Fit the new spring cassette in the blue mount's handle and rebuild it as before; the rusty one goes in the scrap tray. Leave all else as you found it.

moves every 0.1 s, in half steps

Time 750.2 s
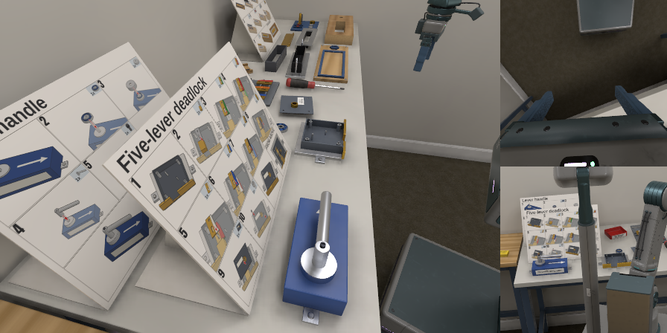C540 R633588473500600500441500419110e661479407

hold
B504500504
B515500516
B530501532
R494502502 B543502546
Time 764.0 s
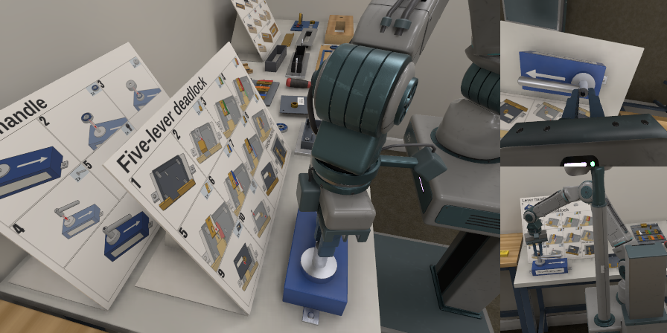C540 R525589309500600500489500401016e577495370

R500500500498610500500
R500500502498610500500e517494485
R500498502500610500500
R500498500500610500500
R502500500500610500500
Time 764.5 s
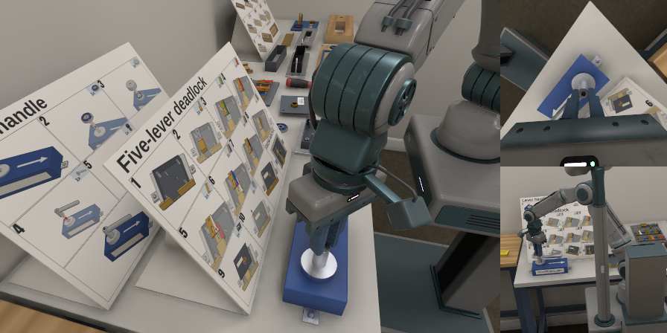C540 R525589308500600500409500459016e582493365

R502500502500610500500
R500500502500610500500
R498500500500600502500
R500500500500560502500
R500500500500520500500
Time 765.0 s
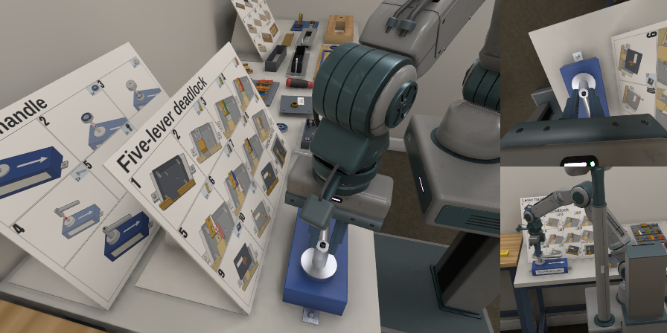C540 R525589308500600500410500544016e587493359

hold
R498500502500500500484
hold
hold
hold
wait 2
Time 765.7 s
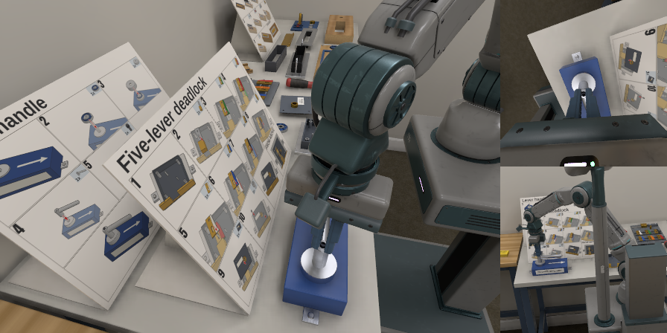C540 R525589308500600500411500545007e587493359

R502500500500454500500
R502500500500408500500e481502523
R502500500500390500500
R502500500500390500500
R502498500502390500500
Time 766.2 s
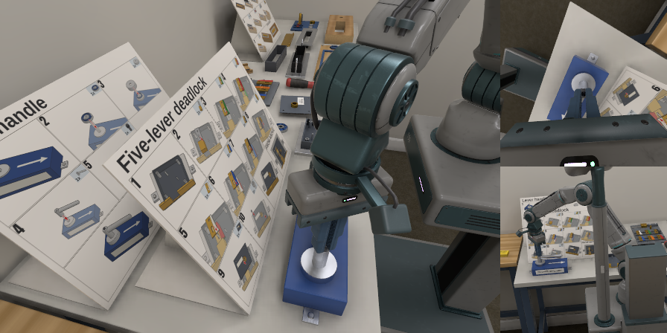C540 R525589309499600500407499463007e583493364

R502498500502390498500
R500498500500390498500
R500498500500390498500
R500498498500390500500
R500498498500390500500
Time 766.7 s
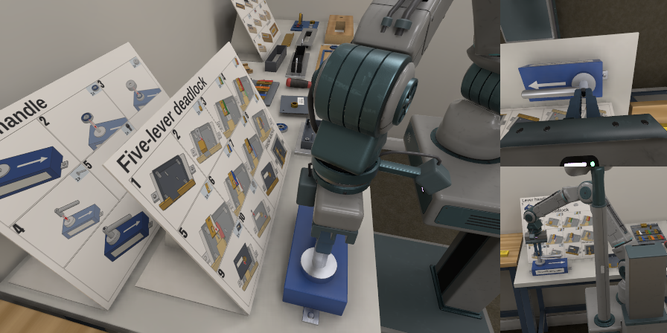C540 R525589309500600500485500401007e578495369

R500498498500390500500e475510527
R500498498500390500500
R500498498500390500500
R500498496500390500500
R500498496500390500500
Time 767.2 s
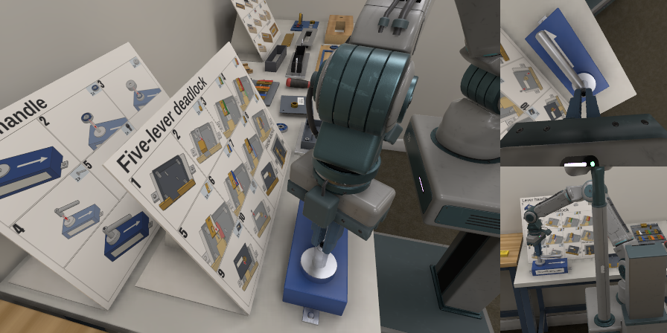C540 R525589309500600501577501436007e572498376

R500498496500390500500
R502498494498388500500
R502498494498388498500e471522527
R502498494500390498500
R502498494500390500500
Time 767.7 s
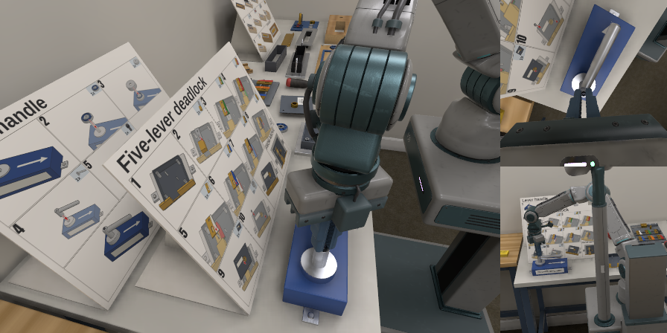C540 R525589309500600501594499534007e565502382

R502498494498390500500
R504498494498390500500
R504498494498390500500e471530523
R504498494500388498500
R504498494500388498500
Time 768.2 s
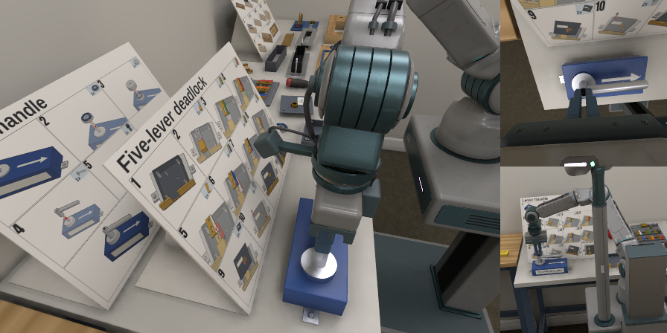C540 R525589309500600501518499598007e559509388

R504498494498390500500
R504498494498390500500
R502498494500398498500e477532515
R502498494500436498500
hold
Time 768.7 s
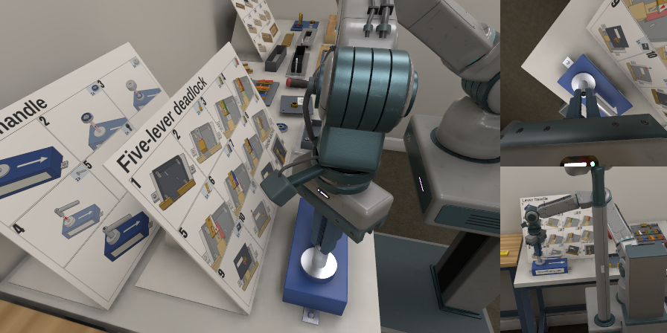C540 R525590309500600501442499582007e553516391

R504498494498496500500
hold
R500500500500500500500
hold
hold
hold
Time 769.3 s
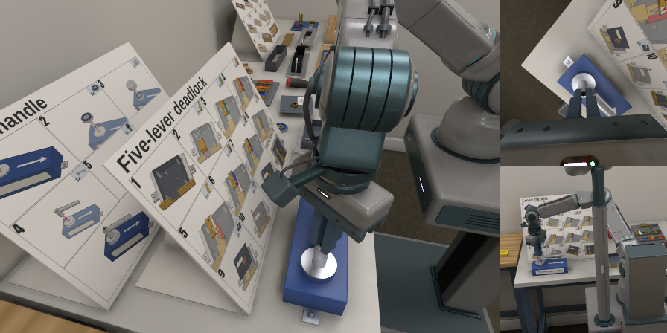C540 R525590309500600501442499581007e553516391

R500500498500502500510
R500500498500500500509
R502500500500502500500
R502500500498538500500
R504498498498582500500
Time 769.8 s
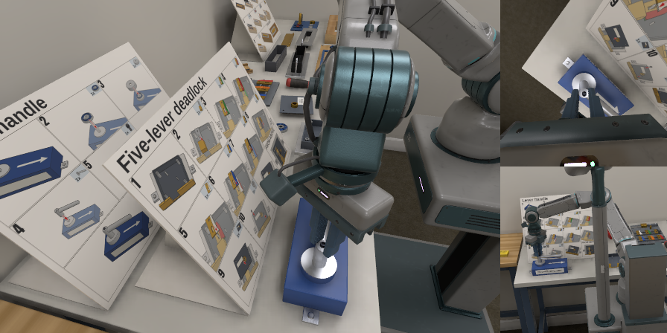C540 R525590309500600501451499587016e554515391

R504498496498604500500
R502498498498610500500e521472485
R500500500498610500500
R500500500500610500500
R500498500500610500500
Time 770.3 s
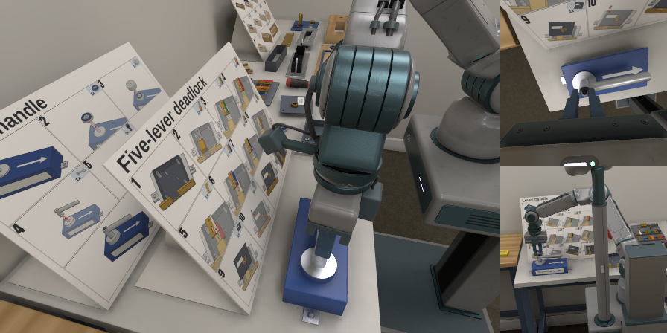C540 R525589308500600500548500588016e560507386

R500498502500610500500e523478483
R500500502500610500500
R500500500500610500500
R500498500498610500500
R500500502498610500500
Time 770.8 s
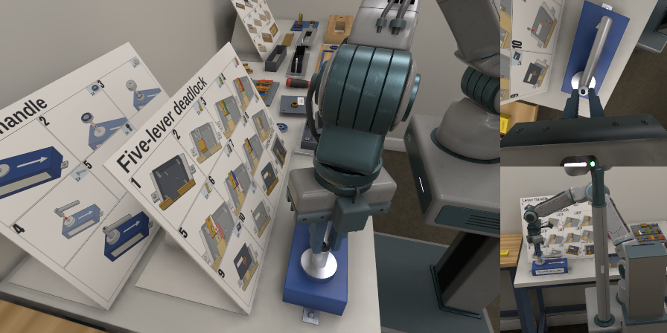C540 R525589308500600500600500503016e567501381

R500500502500610500500
R500500500500610500500
R500500500500610500500e519488481
R500500502500610500500
R500500502498610500500
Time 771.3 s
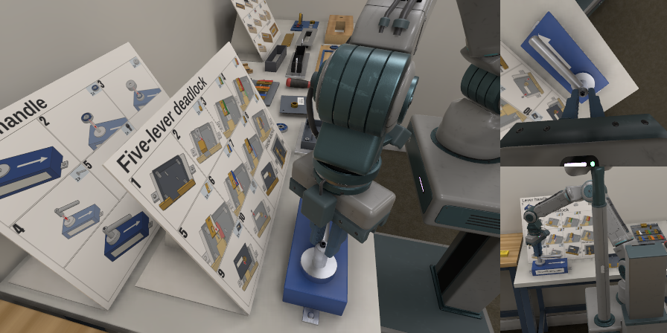C540 R525589309500600500553500415016e573497375

R502498500498610500500
R500498500500610500500
R498500500500610500500
R500500500500610500500
R502500502500608500500
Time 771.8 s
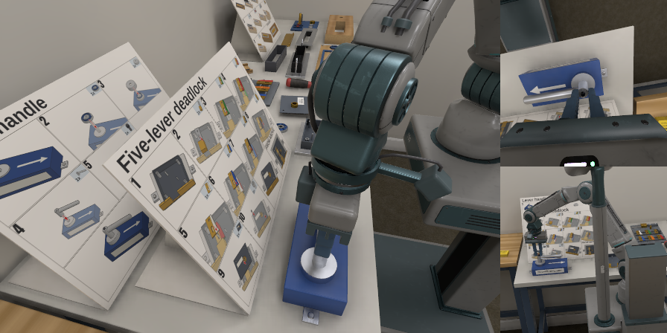C540 R525589308500600500454500411016e579494368

R500500500500608500500e515494485
R500500500500610500500
R500500502500610500500
R502498500500610502500
R500500500500610502500
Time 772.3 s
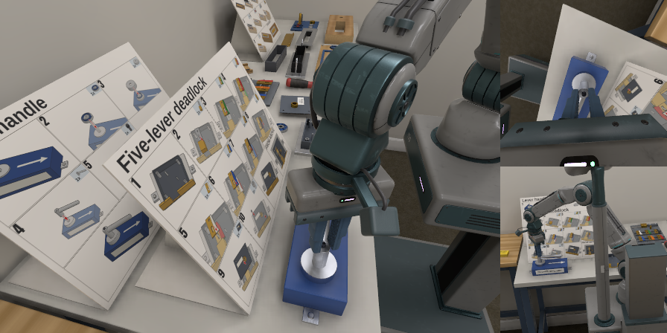C540 R525589308500600500400500493016e584493363

R500500502500608500500
R500500502498574500500
hold
R500500500500504500500
R500500500502500500484
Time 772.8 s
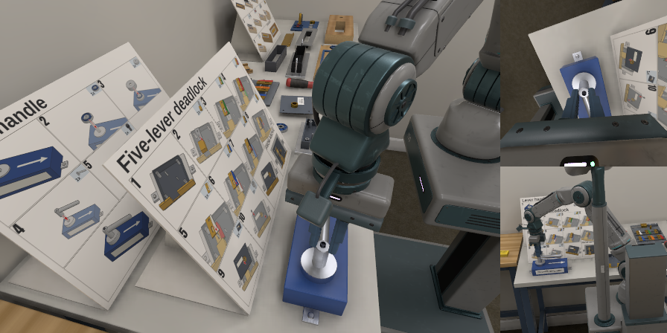C540 R525589309500600500411500545016e586493360

R500500500
R500498500
hold
hold
hold
R502498500498454500500
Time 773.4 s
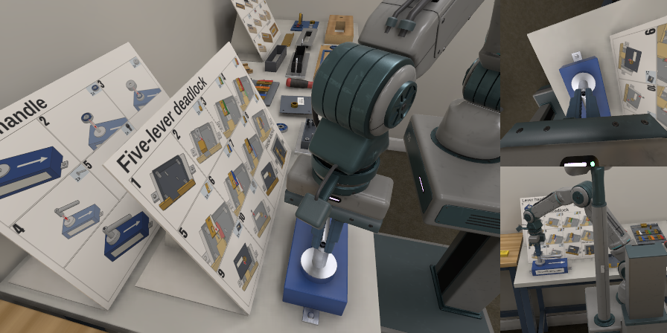C540 R525589309500600501409500542007e586493359

R502498498500408500500
R502498498500390500500
R502498498500388498500e477504527
R502498498500388498500
R502498498500390498500
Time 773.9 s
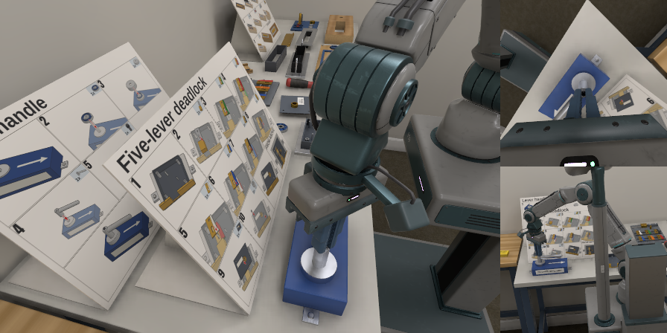C540 R525589309500600501417500444007e582493365

R502498498500390500500
R502498498500390500500
R502498498500388498500
R502498498500388498500
R502498498500390498500
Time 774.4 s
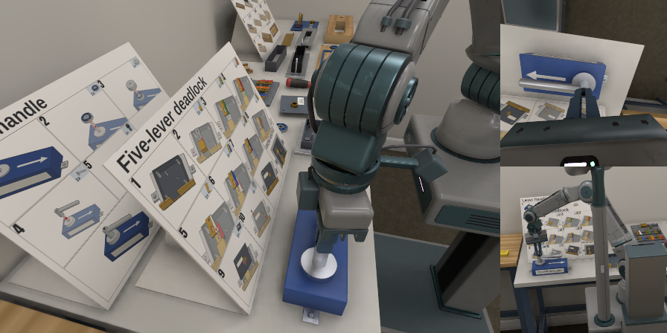C540 R525589309500600501505501400007e577495371

R502498496500390500500e475512527
R502498496500388500500
R502498496500388498500
R502498496500390498500
R502498496498390498500
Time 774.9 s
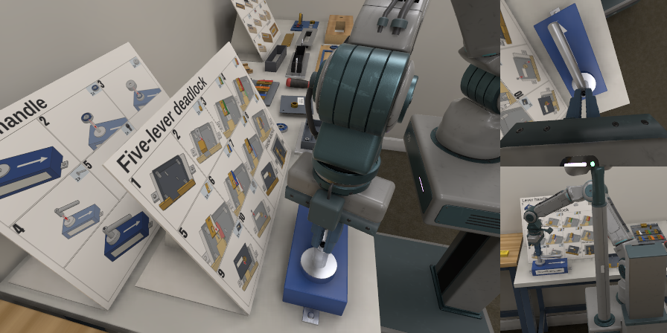C540 R525589309500600501589500454007e571498377

R502498496498388500500
R502498496498388500500
R502498496500390500500e471524525
R502498496500390500500
R502498496500390498500
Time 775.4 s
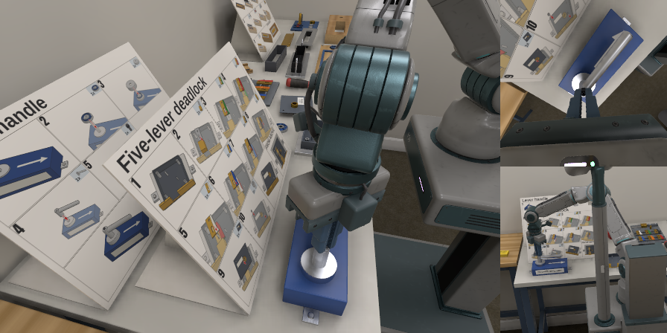C540 R525589309500600501585500553007e564503383

R502498494500388498500
R502498494498388500500
R502498494498390500500
R502498494498390500500e473532523
R502498494498388500500
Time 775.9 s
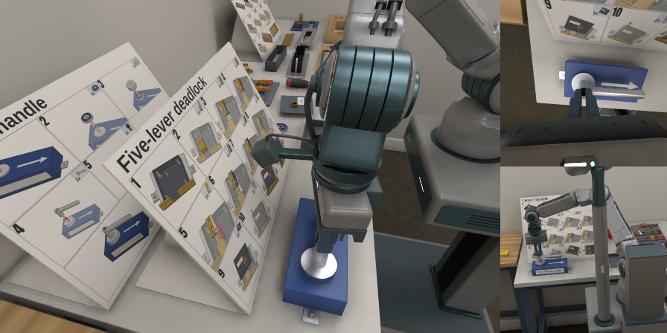C540 R525589309500600501498499600007e558510388

R502498494498388498500
R502498494498396498500
R502498494498436500500
R502498494498476500500
R502498494498496500500
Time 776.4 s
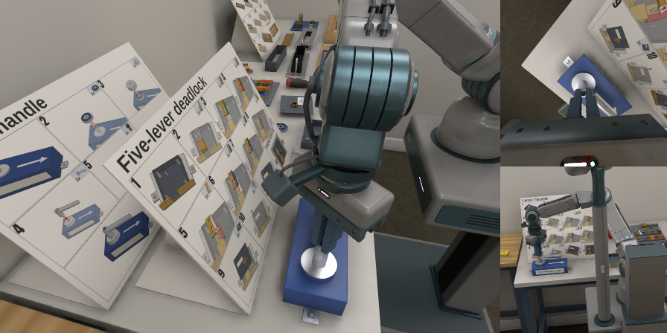C540 R525589309500600501442499581007e554516391

hold
R500500500500500500500
hold
hold
hold
R500500500
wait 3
R500500500500500500510
R500500500500500500509
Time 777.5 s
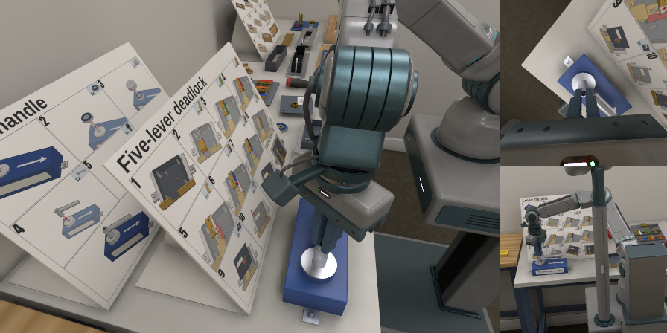C540 R525589309500600501442499581009e554516391

hold
hold
hold
R502498498498530500500
R502498496498574500500
R502498496498602500500
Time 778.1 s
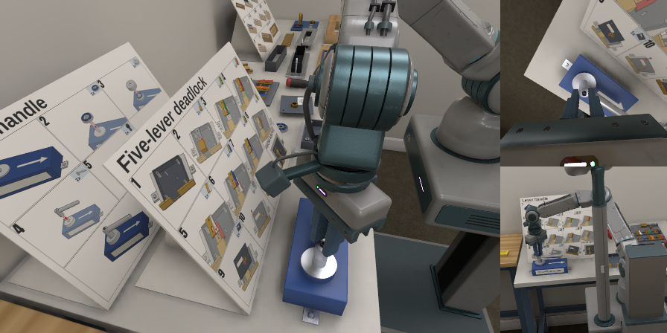C540 R525589309500600500465500593016e555513390

R502498498500610500500
R500498502500610500500e521474485
R500500500500610500500
R500502502500610500500
R500498500500610500500
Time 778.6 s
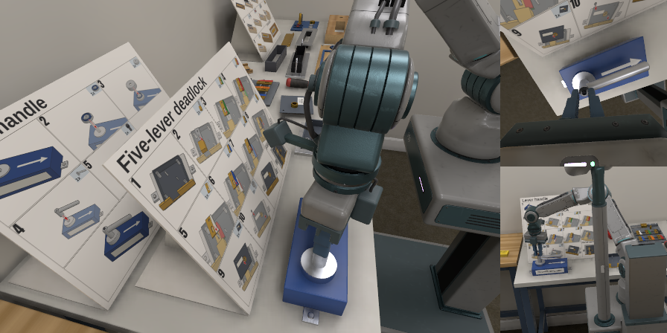C540 R525589309500600500562500578016e562506385

R500498500500610500500
R500500500500610500500
R500500500498610500500e523482483
R500498502500610500500
R500500502500610500500
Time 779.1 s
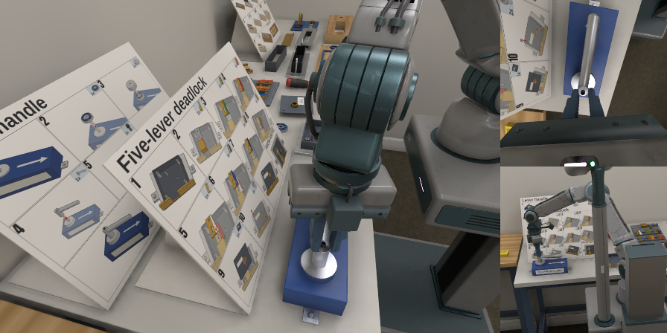C540 R525589309500600500599500486016e568500379

R500500500500610500500
R500500502500610500500
R500498502500610500500
R500500500500608500500e519488483
R500500500500608500500
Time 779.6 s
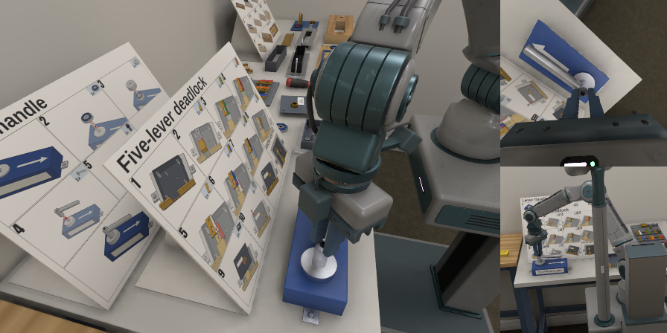C540 R525589308500600500539500408016e575496373

R500500502500610500500
R502498500500610502500
R500500500500610502500
R500500500498610500500
R500500502498610500500
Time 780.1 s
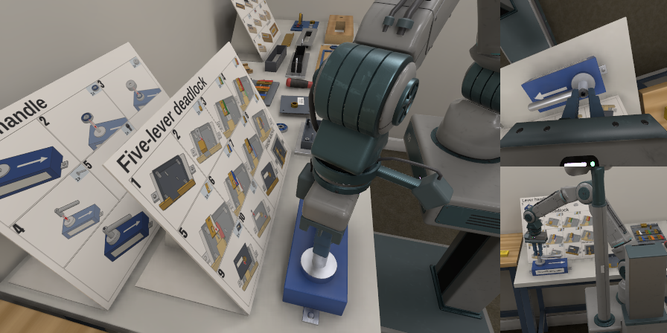C540 R525589308500600500441500419016e580494367

R500498502500610500500e515496485
R500500500500610500500
R500500500500610500500
R502500500500610500500
R500500500500610500500
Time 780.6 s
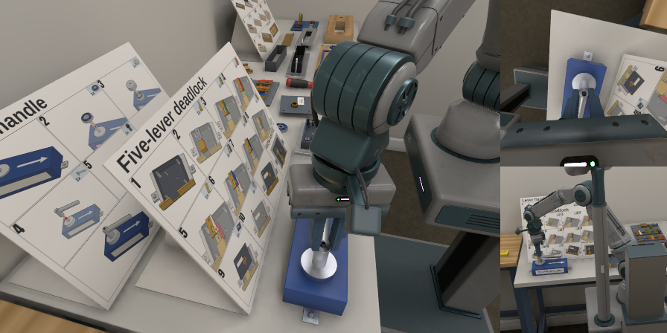C540 R525589308501600500400501510016e585493361

R498500502500582502500
R500500502500536502500
R502498500500508500500
R498498500500500500484
R498500500
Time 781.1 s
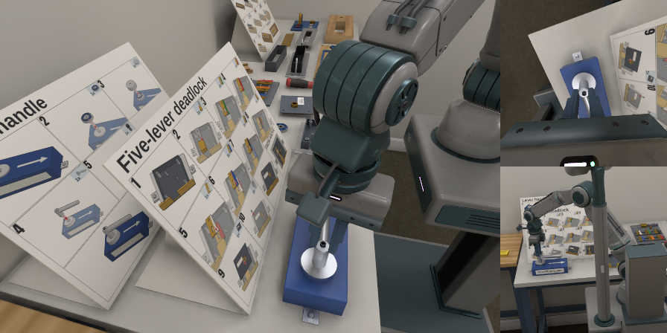C540 R525589308500600500411500545016e587493359

hold
hold
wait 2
R502500500500454500500
R502500500500408500500
R502500500500392498500
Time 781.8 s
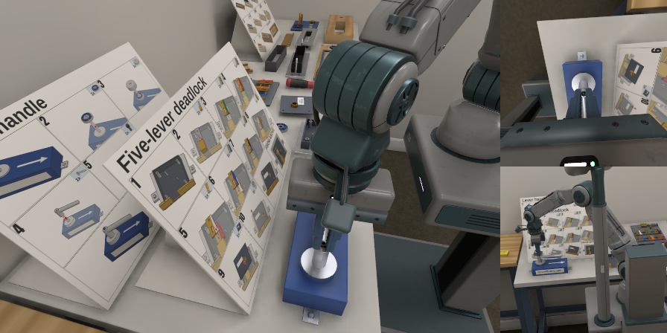C540 R525589308500600500401500513007e586493361

R502500500500390498500
R502500500500390500500
R500500500500390500500e477506525
R500500500502390500500
R500500500500390500500
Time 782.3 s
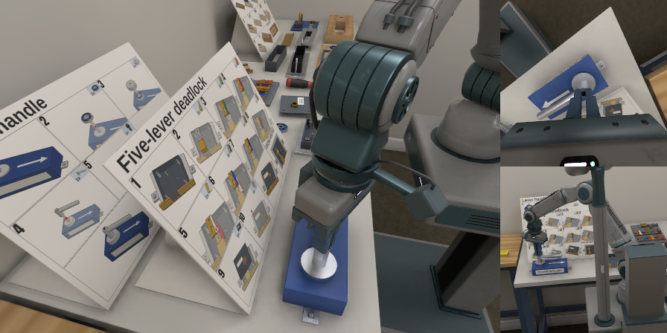C540 R525589309500600500438500422007e580494367

R500500500500390500500
R500500498500390500500
R500500498500390500500
R500500498500390500500
R500500498500390500500e473514525
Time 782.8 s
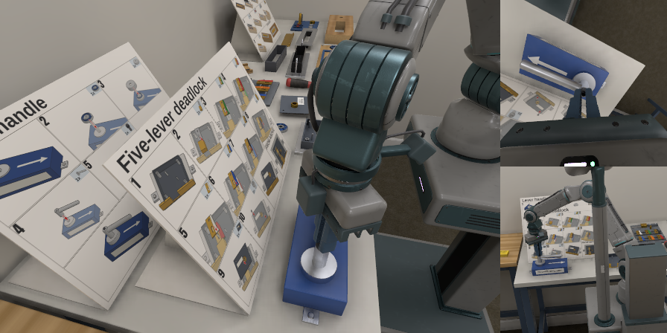C540 R525589309500600500536500407007e575495373

R500500496500390500500
R500500496500390500500
R502500494500388500500
R502500494500388500500
R502500494500390500500
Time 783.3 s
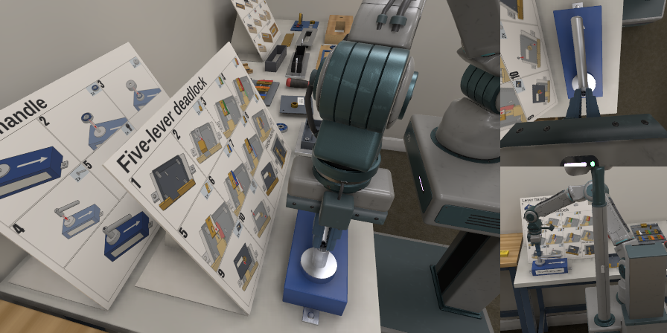C540 R525589309500600501599500484007e569499379

R502500494500390500500e471524523
R502500494500390500500
R502500494498390498500
R504500494498390498500
R504500494500390498500
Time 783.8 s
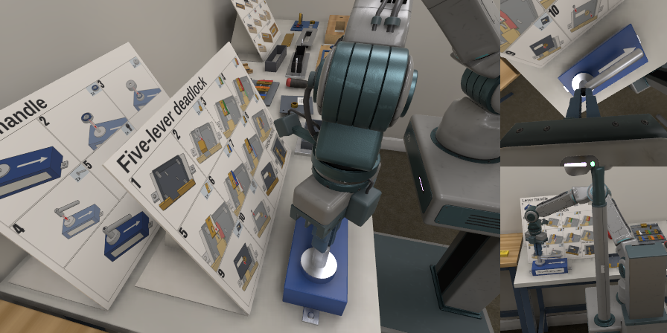C540 R525589309500600501565500576007e562505385

R504500494500390500500
R504500494498390500500e473532521
R504500494498388498500
R504500494500388498500
R504500494500398500500
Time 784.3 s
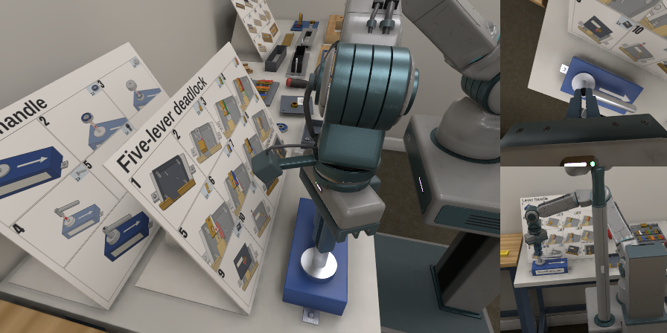C540 R524589309500600501467499594007e556513390

R504500496498436500500
hold
hold
R504500496500500498500
hold
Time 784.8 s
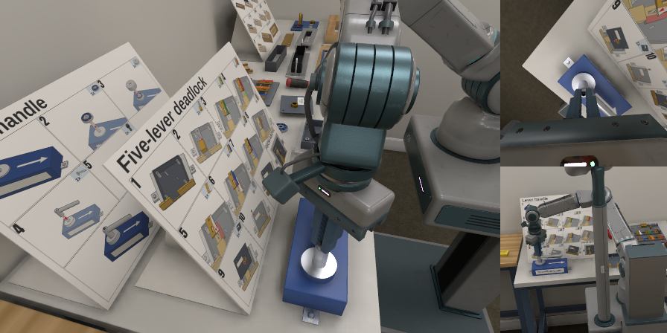C540 R524589309500600500442499581007e554515391

hold
R500500500500500500500
hold
hold
hold
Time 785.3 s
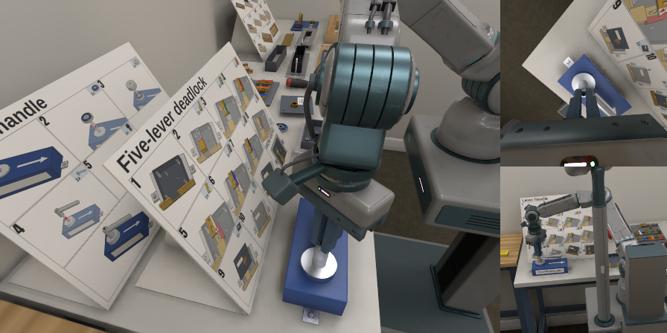C540 R524589309500600501441499581007e554515391

R502500500500500500510
R502500500500500500509
hold
R500500500
R500500500500504500500
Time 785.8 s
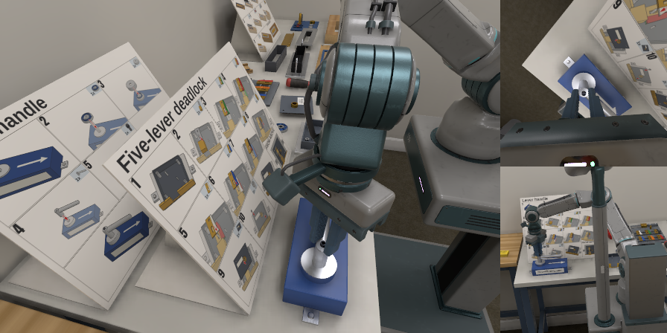C540 R525589309500600501442499581016e554515391

R500500498498538500500
R502500496498582500500
R504498498500604500500
R502498498500610500500e521474483
R500500500498610500500
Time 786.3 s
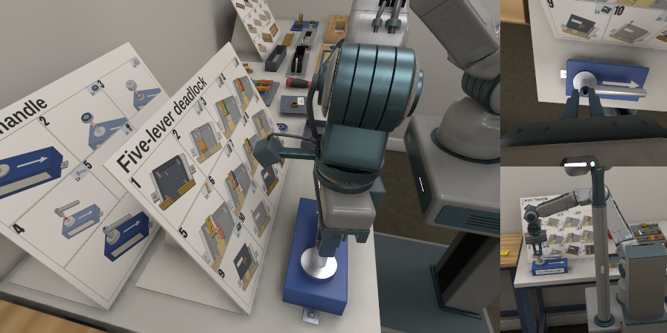C540 R525589308500600500519500598016e559509388

R500500502498610500500
R500500502500610500500
R500500500500610500500
R500500500498610500500
R500498502498610500500
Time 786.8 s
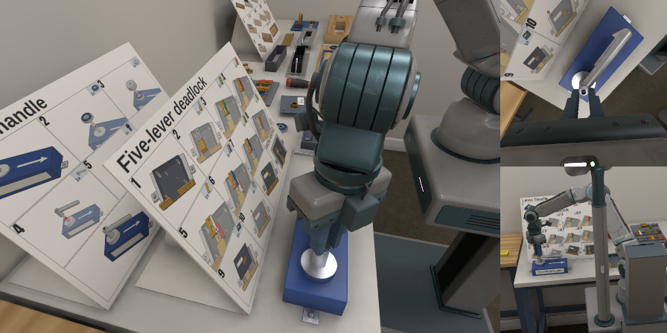C540 R525589308500600500594500534016e566502382

R500498502500610498500e519484481
R500500500500610498500
R500500502500610500500
R502500500500610500500
R500500500500610500500
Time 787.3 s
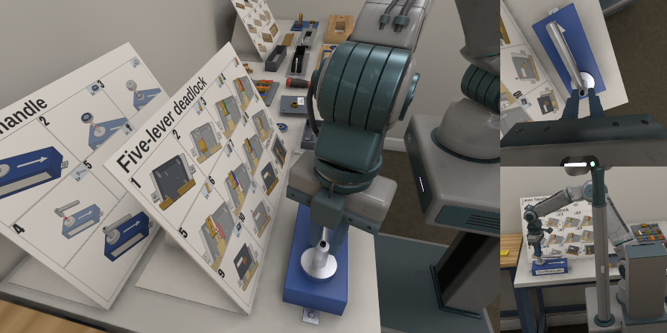C540 R525589308500600500577500436016e572497376

R498500500500610500500
R500498500500610500500e519492483
R502500502500610500500
R500500502500610500500
R500498500500610502500
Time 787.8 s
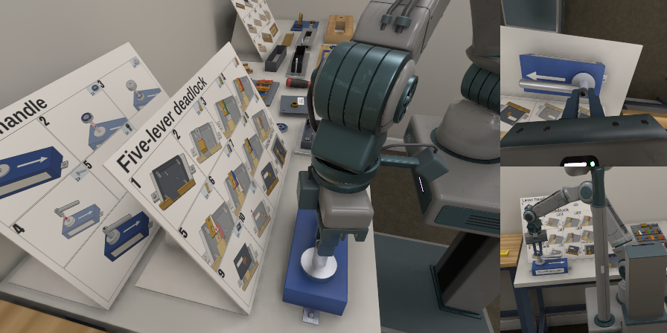C540 R525589308500600500484500401016e577495370

R500500500500610502500
R500500502498610500500
R500500500498610500500
R500500500500610500500
R500500500500608500500
